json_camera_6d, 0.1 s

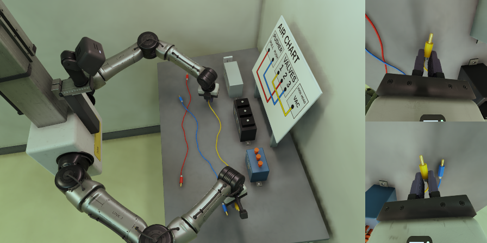R 203 318 1082, 19 66 73, -88 44 -17, 13. L 140 -123 1405, 15 45 88, 96 13 -24, 13. Base. Camera 1141, -12 -57 -81
{"right": {"position": [0.203, 0.318, 1.082], "rotation": [0.435, 0.609, -0.663, -0.881, 0.441, -0.173], "gripper": 0.013}, "left": {"position": [0.140, -0.123, 1.405], "rotation": [0.221, -0.883, 0.414, 0.963, 0.131, -0.236], "gripper": 0.013}, "base": [0.000, 0.000, 0.000]}

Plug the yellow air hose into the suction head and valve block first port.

{"right": {"position": [0.198, 0.296, 1.084], "rotation": [0.566, 0.533, -0.629, -0.798, 0.544, -0.258], "gripper": 0.000}, "left": {"position": [0.142, -0.116, 1.388], "rotation": [0.368, -0.853, 0.371, 0.913, 0.256, -0.317], "gripper": 0.000}, "base": [0.000, 0.000, 0.000]}
